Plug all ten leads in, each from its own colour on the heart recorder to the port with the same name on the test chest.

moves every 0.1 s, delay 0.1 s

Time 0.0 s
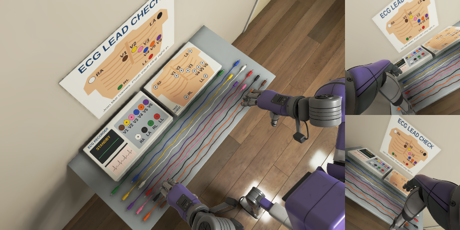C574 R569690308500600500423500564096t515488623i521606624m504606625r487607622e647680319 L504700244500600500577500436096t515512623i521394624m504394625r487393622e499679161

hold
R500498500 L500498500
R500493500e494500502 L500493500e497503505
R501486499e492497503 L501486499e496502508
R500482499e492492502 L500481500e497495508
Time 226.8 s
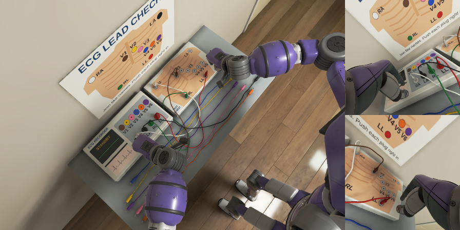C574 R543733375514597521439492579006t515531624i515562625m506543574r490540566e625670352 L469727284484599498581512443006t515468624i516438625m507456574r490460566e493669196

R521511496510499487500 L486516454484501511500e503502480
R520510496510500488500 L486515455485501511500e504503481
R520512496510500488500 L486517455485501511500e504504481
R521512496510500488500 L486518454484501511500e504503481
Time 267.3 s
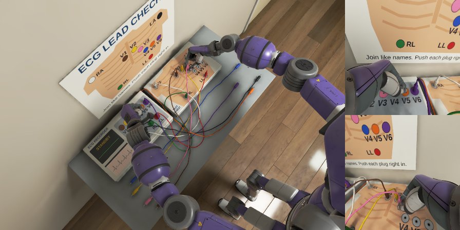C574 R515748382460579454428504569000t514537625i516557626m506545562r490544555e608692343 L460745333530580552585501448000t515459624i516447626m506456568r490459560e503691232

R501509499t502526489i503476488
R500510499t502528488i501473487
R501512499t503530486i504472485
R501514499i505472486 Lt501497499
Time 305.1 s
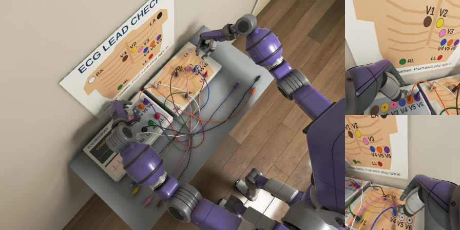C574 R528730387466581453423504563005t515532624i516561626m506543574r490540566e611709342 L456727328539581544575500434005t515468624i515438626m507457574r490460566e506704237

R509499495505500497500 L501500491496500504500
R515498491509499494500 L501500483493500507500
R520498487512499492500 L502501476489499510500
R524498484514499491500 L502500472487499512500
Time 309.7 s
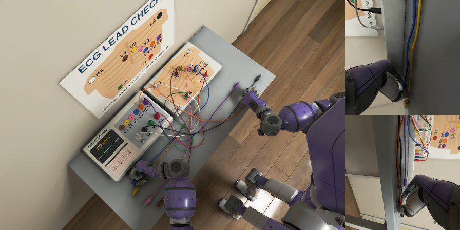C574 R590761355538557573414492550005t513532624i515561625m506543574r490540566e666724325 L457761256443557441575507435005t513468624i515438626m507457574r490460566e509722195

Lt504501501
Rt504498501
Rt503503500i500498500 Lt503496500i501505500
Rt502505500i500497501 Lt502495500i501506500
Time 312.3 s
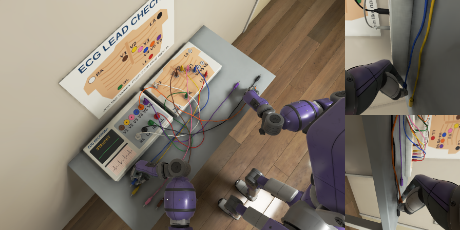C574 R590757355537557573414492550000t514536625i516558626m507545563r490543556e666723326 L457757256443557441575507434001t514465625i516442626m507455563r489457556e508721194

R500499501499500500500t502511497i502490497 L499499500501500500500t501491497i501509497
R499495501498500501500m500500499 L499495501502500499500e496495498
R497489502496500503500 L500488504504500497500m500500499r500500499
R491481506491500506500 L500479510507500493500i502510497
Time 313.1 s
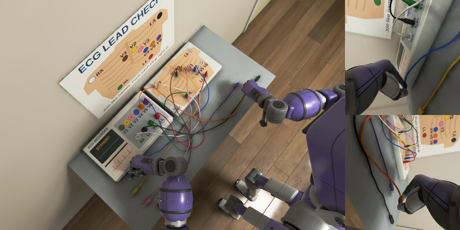C574 R584747359530573561415492552000t514537625i516559626m507545563r490543556e663718332 L457745264452574453576508435001t514465624i516443626m507455563r489457556e504716196

R475469515483500511500t502511496i501488496 L498466528514500487500
R475470515483500511500t502510497i501489497 L498466528514501487500
R475472515483501510500 L498468529515501487500
R475478515484500510500 L497475528515500487500
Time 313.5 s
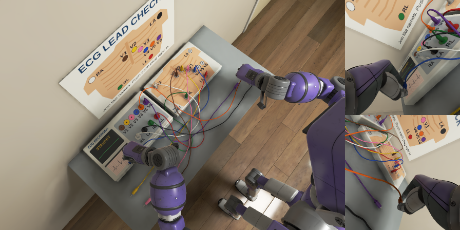C574 R572734364518590540416493554000t514537625i516559626m507545563r490543555e655716338 L456731277468590470577506436001t514465624i516443626m507455563r489457556e501712205

R474483516484500511500t502511497 L497481529515500487500
R475492516484501511500t502512496i502488496 L498491529514501487500
R474498516484501511500i502489496 L498498530514501487500
R474502516484500510500t502513496i502488496 L497502530514500488500t501489496i502510496e502499515
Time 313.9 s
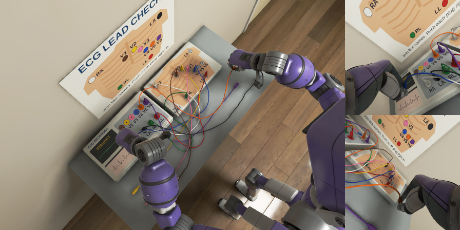C574 R560727370504599516418494557000t514536625i516558626m507545563r490543555e644716341 L456723291488599491577504437001t514465624i516443626m507455563r489457556e501709215

R474503517484500510500t502511496i502490496 L497502530515500488500t501487496i502512495
R473503517484501511500t502513496i502488496 L497503530515500487500t501485495i502514494
R473503517484501511500t502515495i502486495 L498504530515501487500t502483494i503516494
R474504517484501510500t503517494i502484494 L498503530515501488500t502481493i503518493
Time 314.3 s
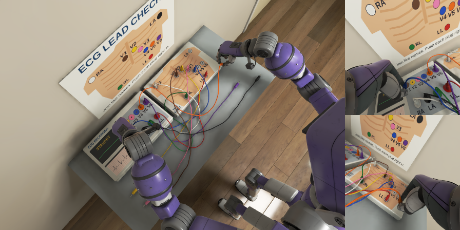C574 R548728376488599490419496558000t514537624i516558626m507545563r490543555e634717341 L456724305508599513578502437001t514465624i516443625m507455563r489457556e502709222

R475504516484501510500t503519494i503481493 L497503529514500488500t503480493
R475504515485501510500t504520493i504480492 L497504528514500488500i503519492
R477504514487501509500t504520492 L498504526513500489500
R484503510491501506500i502479491 L499503519509500492500
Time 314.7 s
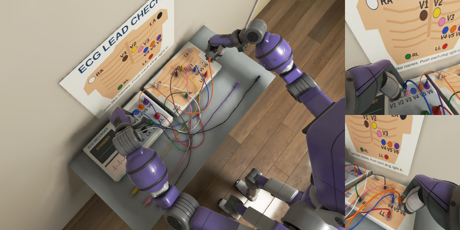C574 R536729383474591466420499560000t514537625i518558626m507545563r490543555e621715341 L456725318526591533577501437000t513465624i516444625m507455563r489457556e504707231

R490502506494500504500 L500501512506500495500
R496501503t506518493i499480491 L500500505t504484494i503515494
Rt507513496i499486495 Lt503490497i502509497
R501500500501501500500t507509498i499490497 L500500499500499501500t502491497i501508497
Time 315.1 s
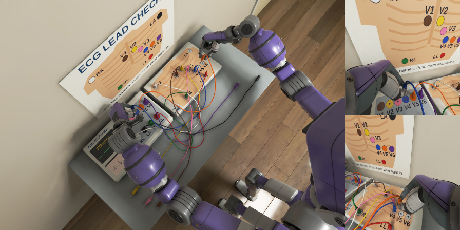C574 R531730385468585457420500560000t512538624i519558626m507545563r490543555e615712342 L456726325534584542577500436000t513465624i516444625m507455563r489457556e505706235

Ri499490497
L500501500500500500500
Rt502511496
hold
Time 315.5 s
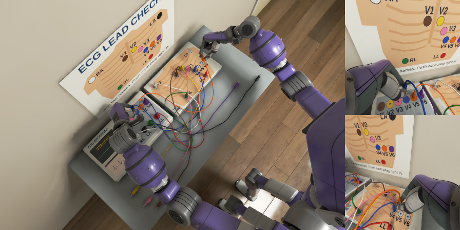C574 R531730385468585458420500560000t516536625i516559626m507545563r490543555e616713341 L456726325533585542578501437001t513465624i516443625m507455563r489457556e505707235

L500499500
Rt500510497 L500500500
R499504500499500500500 L500504501
R498509501 L500509502501500499500
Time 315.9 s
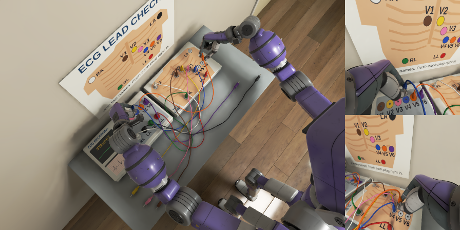C574 R531730385468585458420500560000t516537624i516559626m507545563r490543555e616713341 L456726325533584542578501437001t513465624i516443625m507455563r489457556e505706235

R497514502499500501500 L499514503
R496518502498500502500 L499518503501500499500
R496520502 L500520504501500498500
R496519502499500501500 L500520505502500498500
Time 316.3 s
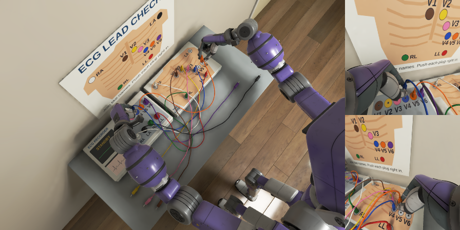C574 R530736386467584456420500560000t515536625i516559626m507545563r490543555e614714340 L455731326535583543578500437001t513465624i516443625m507455563r489457556e507708236

R497516502499500501500 L500515504
R498511501 L500511502
R499505500 L500506501
hold
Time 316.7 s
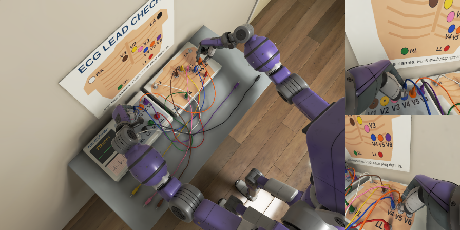C574 R528742387466582455420500560000t515536625i516559626m507545563r490543555e613714339 L455738328536582544577500437001t513465624i516443625m507455563r489457556e508709237

Rt500511497
hold
hold
R500500500499500500500
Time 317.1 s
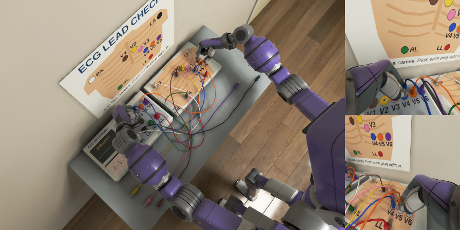C574 R528743387466582455420500560000t514537625i516559626m507545563r490543555e612715339 L455739328536582544578500437001t513465624i516443625m507455563r489457556e508709237

hold
hold
R500502500500500501500 L500502500500500499500
R501504500501501502500 L499504500500500498500
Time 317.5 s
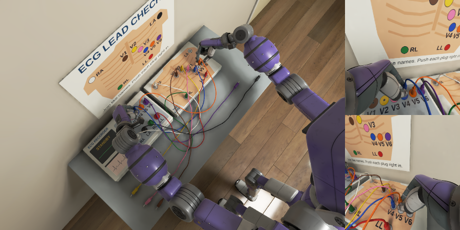C574 R528743387466582454420500560000t514537625i516559626m507545563r490543555e612714339 L455739328536582544578500437001t513465624i516443625m507455563r489457556e508709237

R501506500501501503500 L499505501500500497500
R501505500500500503500 L500505501499500498500
R500503500
hold
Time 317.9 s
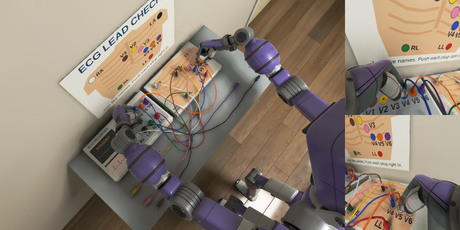C574 R528745387462581455421497561000t514537625i516559626m507545563r490543555e613717338 L455741328539581544577497437001t513465624i516443625m507455563r489457556e508707239

hold
L499501500
L499502500
R500501500 L500502500
